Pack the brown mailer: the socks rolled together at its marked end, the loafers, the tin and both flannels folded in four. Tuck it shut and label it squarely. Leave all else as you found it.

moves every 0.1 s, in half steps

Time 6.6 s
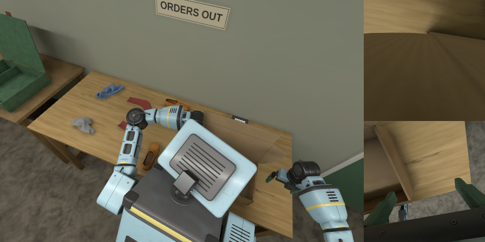C552 R636718320500600500590501456110e634666242 L529727386500600500590500457110e453684392

hold
hold
B500503500
B500506500
B499508501
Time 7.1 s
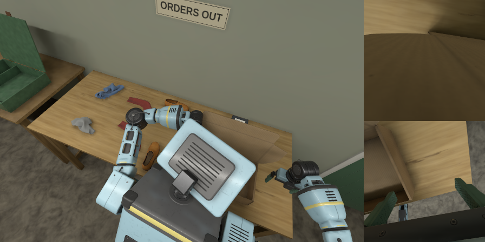C552 R635718320500600500590501456110e633666243 L528727387500600500590500457110e452684392

B499510501
B499513501
B499516501
B498518502
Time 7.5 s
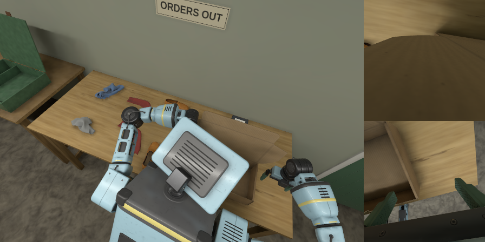C552 R629718323500600500590501457110e628666245 L521727389500600500590500457110e446684394

B498520502
B498522502
B498524502
B498526502
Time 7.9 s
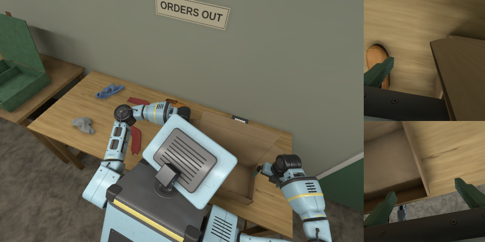C552 R619718327500600500590501457110e619666249 L511727393500600500591500458110e437684397

B498528502
B497530502
B497532503
B497533503
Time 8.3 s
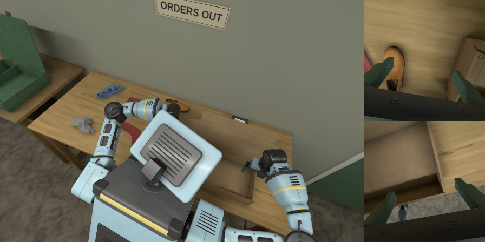C552 R606718333500600501591501458110e606666255 L497727398500600500591500458110e423684401

B497534503
B497535503
B497537503
B497538503
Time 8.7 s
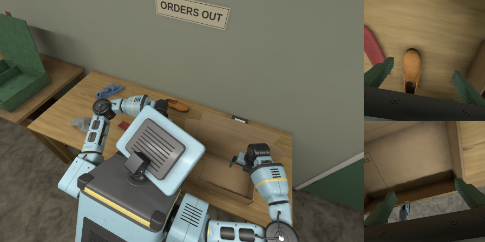C552 R592718339500600500591501459110e592666262 L483727403500600500591500459110e407684406

B496538503
B496538503
B497539503
B497539503
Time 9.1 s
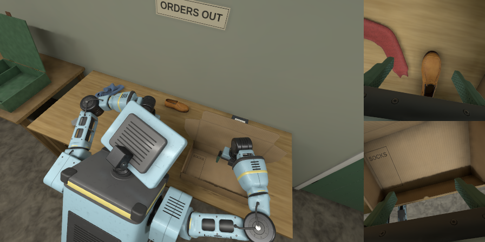C552 R573718347500600501592501460110e576666268 L463727409500600500592500460110e390684411

B497539503
B496539503
B496539503
B497538503
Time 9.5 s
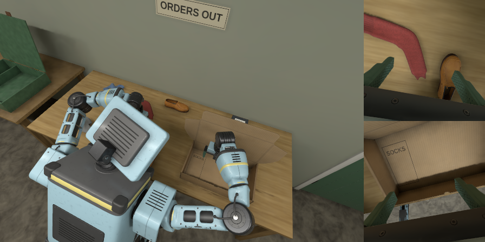C552 R556718353500600500592501461110e559666275 L446727415500600500592500461110e372684416

B497537503
B497537503
B497536503
B497535503
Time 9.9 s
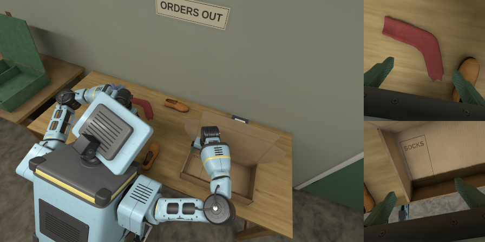C552 R540718360500600500592501462110e544666282 L429727420500600500592500462110e355684421

B497533503
B497531503
B497530502
B497529502
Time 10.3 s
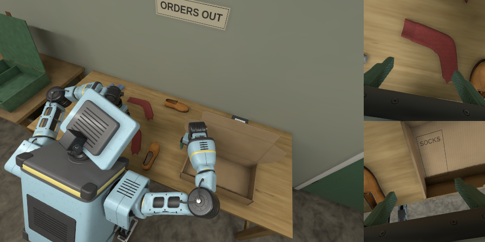C552 R528718364500600500593501462110e530666287 L416727424500600500593500462110e340684425

B498527502
B498524502
B498522502
B498520502
